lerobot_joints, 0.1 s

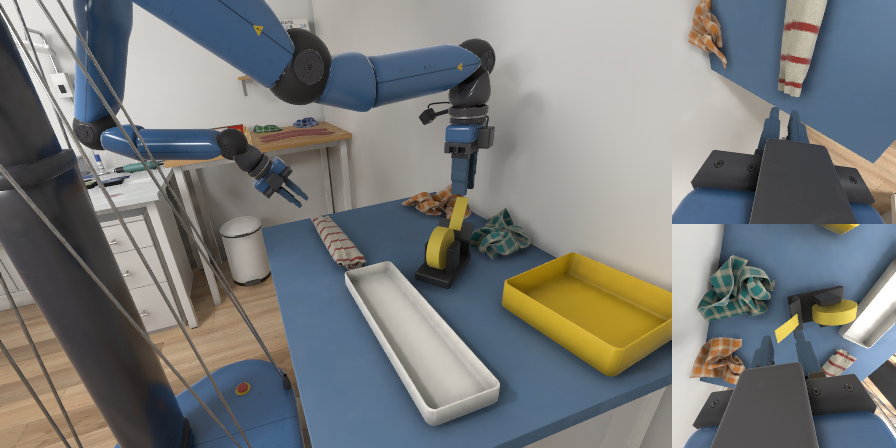R joints -10 43 49 -1 -95 62, 659 -114 154, -3 -3 -100, -78 -62 4, 33. L joints -15 -34 118 -15 -47 -67, 361 183 78, 64 2 -77, -77 -2 -64, 16. Torso joints 753. Base. Camera 275 -688 397, 18 89 -42, 97 -24 -10
{"right_j1.pos": -10.4, "right_j2.pos": 43.4, "right_j3.pos": 49.5, "right_j4.pos": -1.2, "right_j5.pos": -94.6, "right_j6.pos": 61.8, "right_grip.pos": 36, "left_j1.pos": -15.1, "left_j2.pos": -33.6, "left_j3.pos": 118.4, "left_j4.pos": -14.9, "left_j5.pos": -47.1, "left_j6.pos": -66.8, "left_grip.pos": 16, "t1.pos": 752.9, "forward.pos": 0.0, "left.pos": 0.0, "turn_left.pos": 0.0}

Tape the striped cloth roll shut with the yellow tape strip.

{"right_j1.pos": -10.5, "right_j2.pos": 43.6, "right_j3.pos": 48.3, "right_j4.pos": -1.2, "right_j5.pos": -93.6, "right_j6.pos": 61.8, "right_grip.pos": 36, "left_j1.pos": -15.1, "left_j2.pos": -33.6, "left_j3.pos": 118.4, "left_j4.pos": -15.0, "left_j5.pos": -47.1, "left_j6.pos": -66.7, "left_grip.pos": 17, "t1.pos": 752.9, "forward.pos": 0.0, "left.pos": 0.0, "turn_left.pos": 0.0}
